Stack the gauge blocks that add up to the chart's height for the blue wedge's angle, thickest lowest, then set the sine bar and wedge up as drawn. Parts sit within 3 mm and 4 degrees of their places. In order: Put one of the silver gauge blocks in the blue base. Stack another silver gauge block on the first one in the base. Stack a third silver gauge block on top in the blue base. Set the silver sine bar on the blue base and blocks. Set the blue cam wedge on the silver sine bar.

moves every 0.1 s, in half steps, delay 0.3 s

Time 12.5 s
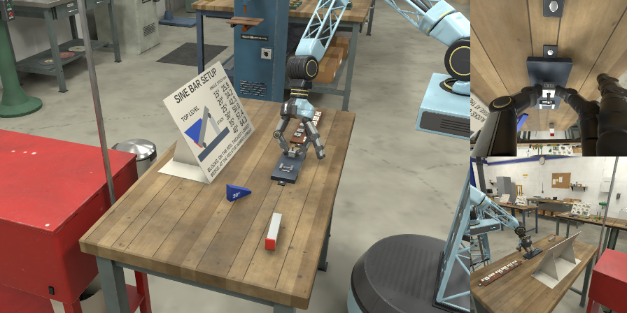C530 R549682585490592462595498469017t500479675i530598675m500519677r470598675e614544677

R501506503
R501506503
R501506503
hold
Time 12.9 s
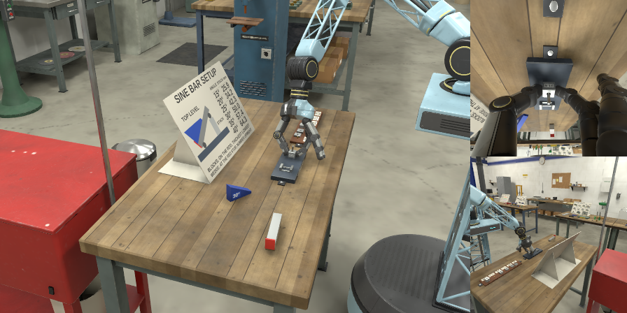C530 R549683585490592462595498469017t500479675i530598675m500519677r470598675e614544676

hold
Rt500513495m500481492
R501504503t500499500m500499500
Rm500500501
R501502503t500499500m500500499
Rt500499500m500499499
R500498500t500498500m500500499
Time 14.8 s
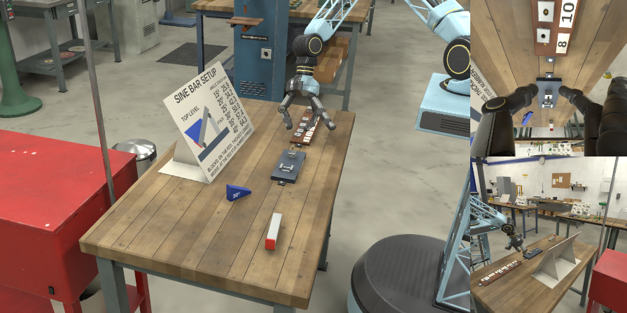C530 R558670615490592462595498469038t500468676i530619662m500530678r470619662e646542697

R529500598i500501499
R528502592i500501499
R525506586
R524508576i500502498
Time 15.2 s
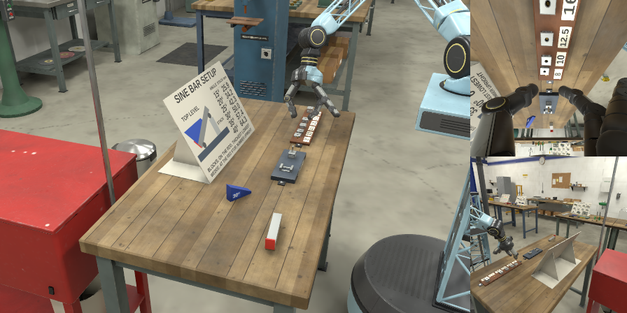C530 R564668636489592462595498468038t500468676i530624658m500530678r470624658e663546705

R520514564
R516520551
R509526534
R505526522e503520509
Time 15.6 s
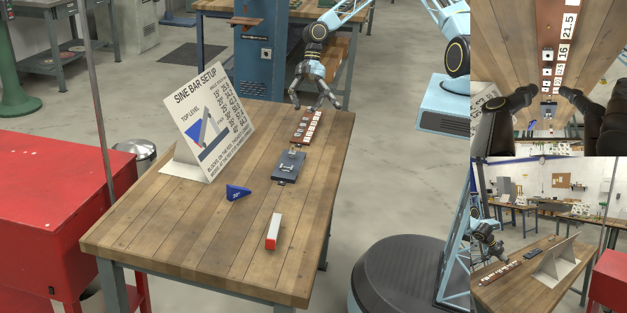C530 R570670654489592462595498468038t500468676i530623659m500530678r470623658e674550710

R502518508e501512506
Re499504502
hold
hold
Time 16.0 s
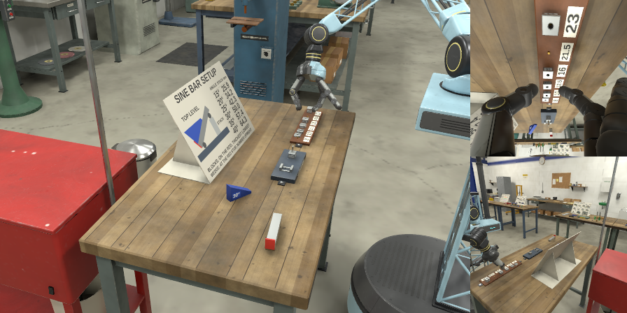C530 R572675661490592462595497468038t500468676i530623659m500530678r470623658e676555712

R501516498t500501500i500502498m500499500
R501530496t500500501m500500501
R499536497502500501500t500506499i500500499m500491498r500499500
R498532499t500501500i500502498m500500501r500501499
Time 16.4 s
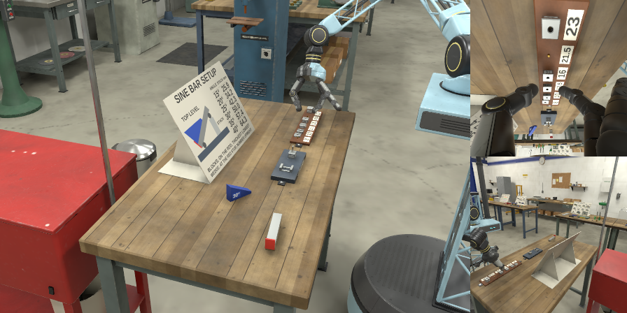C530 R572675661490592462595497468038t500468676i530623659m500530678r470623658e675555712

R501526498t500502500i500503497m500498500r500502498
R500520500t500510497i500502498m500487496r500502498
Rt500501500i500505496m500500501r500504496
R500502500i500503497m500502501r500505496
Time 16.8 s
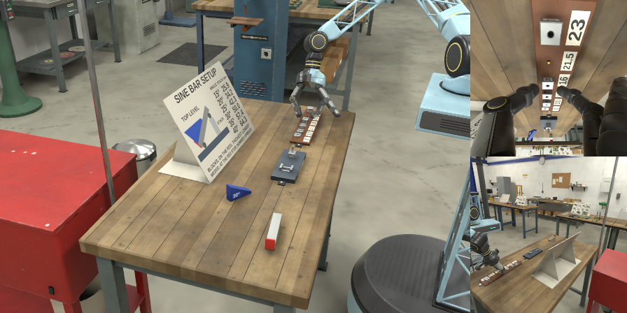C530 R571683660489592463595498468032t500471675i530620661m500526678r470620661e673558713

Rt500496501i500505496m500507502r500505496
Rt500497501i500505496r500505496
Rt500500501i500504496m500498500r500501499
Rt500504501i500503497m500495500
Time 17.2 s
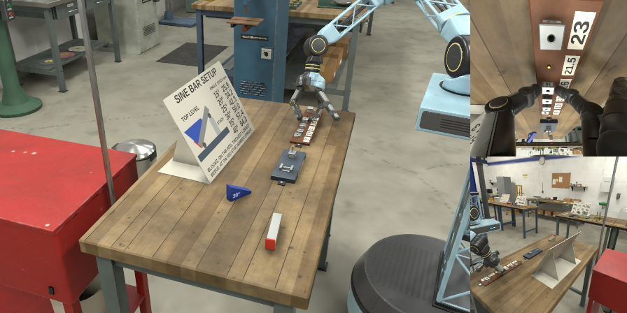C530 R571685660489592463595498468028t500473675i530620661m500525678r470622659e672559713

hold
Rt500505500m500495500
Rt500506500m500495500
Rt500503500m500495500
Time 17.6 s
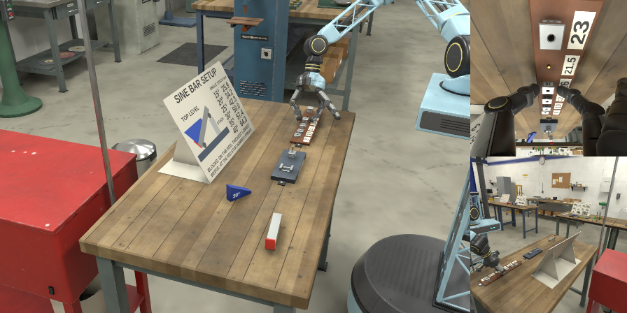C530 R571684660489592463595498468027t500473676i530624657m500523678r470625657e672559713

Rt500505498m500494498r500499500
Rt500514494i500495505m500479491r500496503
Rt500523490i500493506m500467483r500493506
Rt500525488i500493506m500463480r500492506
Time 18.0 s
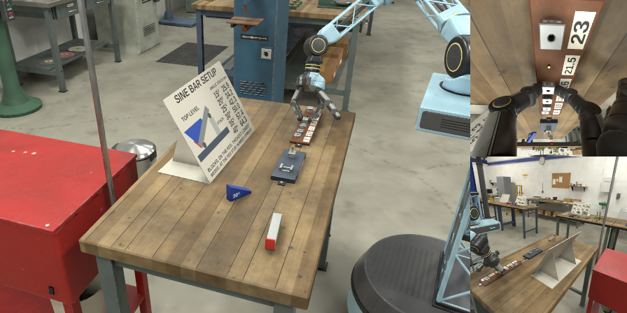C530 R571684660489592463595498468020t500476677i530624657m500520679r470624657e672559713

R501498498t500526489i500492506r500492506
R501484498i500492506r500492506
R501466498i500492506r500492505
R501448496t500525489i500492505r500492505
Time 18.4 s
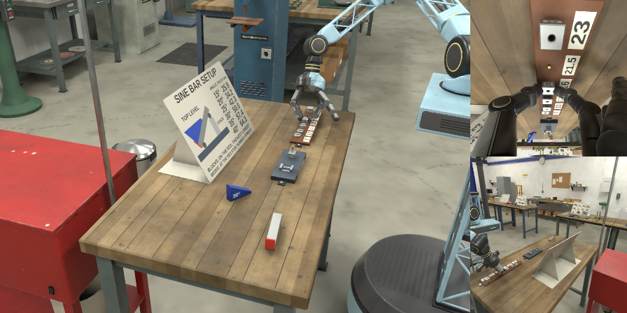C530 R571685660489592463595498468017t500478676i530617663m500518677r470615664e672559713

R496436488i500492505m500463481r500492505
R488434463i500493504r500492505
R480440436i500493504r500492505
R474458416i500494503r500491504
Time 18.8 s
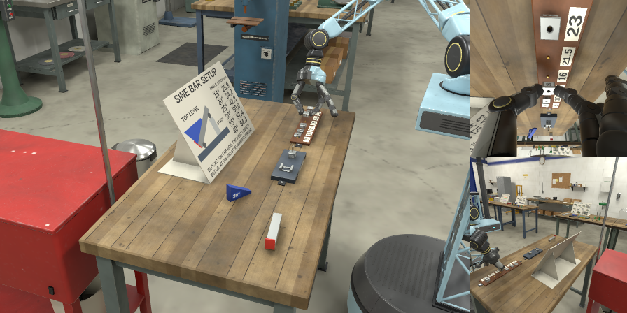C530 R571675659489592463595498468017t500478675i530607670m500519677r470607670e675553711

R472476405
R470486399i500496502r500495502
R469490398i500496502e430482471
R470492399e428486467
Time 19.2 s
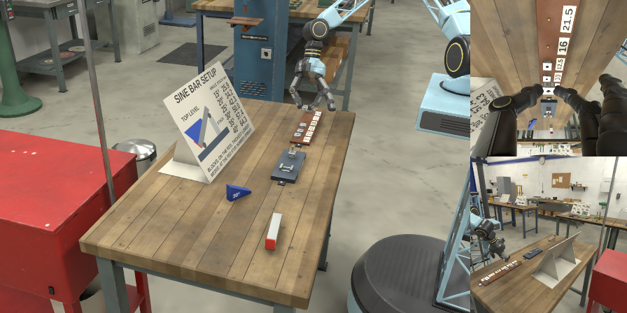C530 R566666643489592463595498468017t500478675i530600674m500519677r470596675e667544705

R470494399e427482462
R470496399500498500500e423482457
R469500401e421486456
R472504408500500500500e425488453
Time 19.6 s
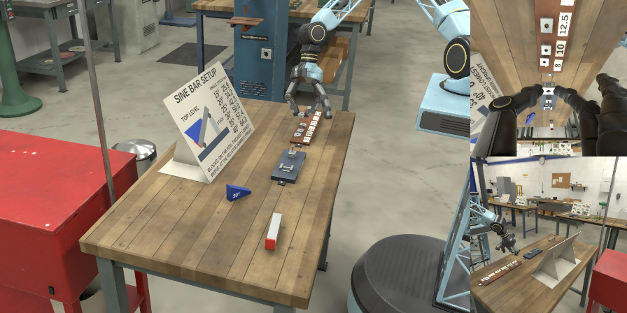C530 R560664621489592463595498468017t500478675i530596676m500519677r470595676e651539697

R475504414
R478504421
R481508430
R484510441
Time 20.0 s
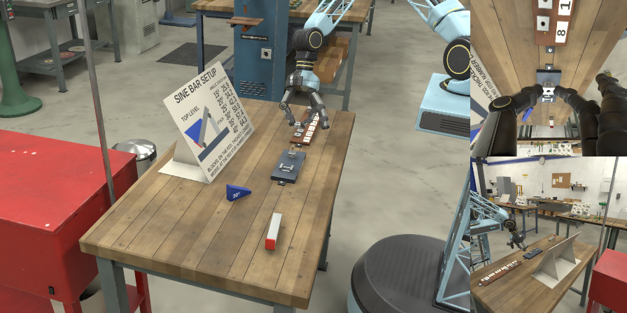C530 R554665601490592463595498469017t500478675i530596676m500519677r470594676e635536687

R486514452
R490518467
R496520481
R498512492
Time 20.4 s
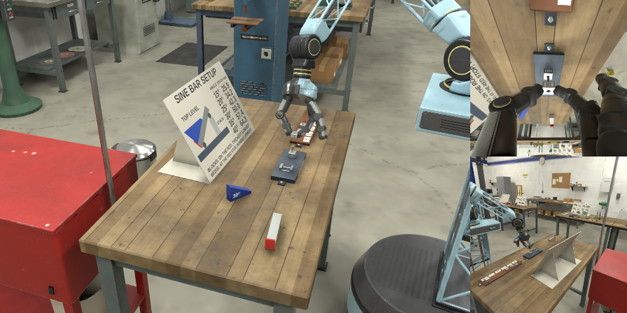C530 R550667587490592463595498469017t500478675i530596676m500519677r470594676e624536679

hold
R500500500
hold
hold
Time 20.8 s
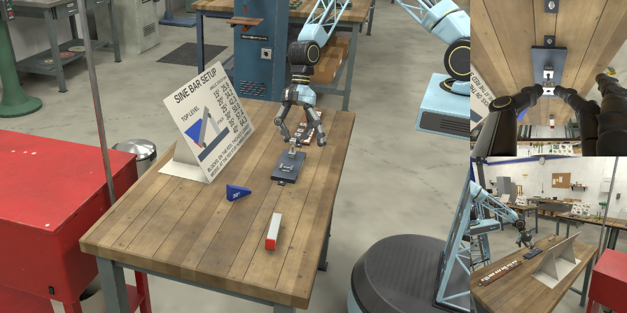C530 R549670585490592463595498469017t500478675i530596676m500519677r470594676e621537677

R503504499
R503510499498498499500
R500514500
R499516502
R500516500
R501518498
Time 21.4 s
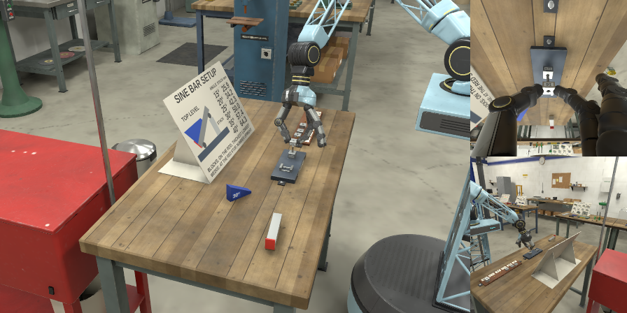C530 R550671585490592462595497469017t500478675i530596676m500519677r470594676e620539678

R502518501
R502518501
R500516500
R500512500
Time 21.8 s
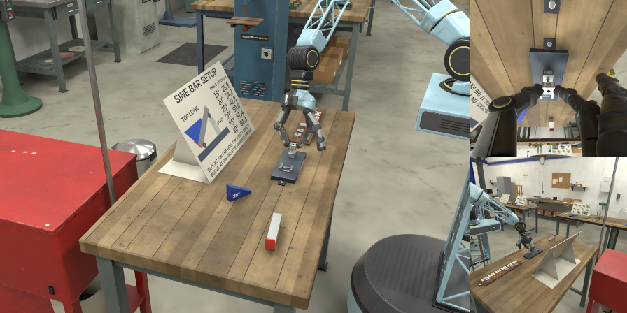C530 R550675585490592462595497470017t500478675i530596676m500519677r470594676e618540677

R502506501
hold
hold
Rt500519492i500499500m500468485
